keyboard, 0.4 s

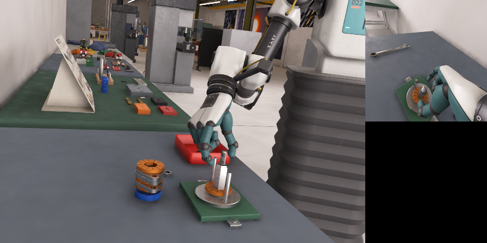R 107 238 656, 29 94 -19, -66 5 -75, 36, tips 16 12 116, 16 82 116, 6 44 67, -10 41 58, -22 40 53. Base. Camera 333, 3 25 97, 99 -11 0

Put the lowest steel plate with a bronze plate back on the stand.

> r22 z3 thumb 0 -1 0 index -1 1 1 middle 0 -2 5 ring 0 1 3 little -1 0 1
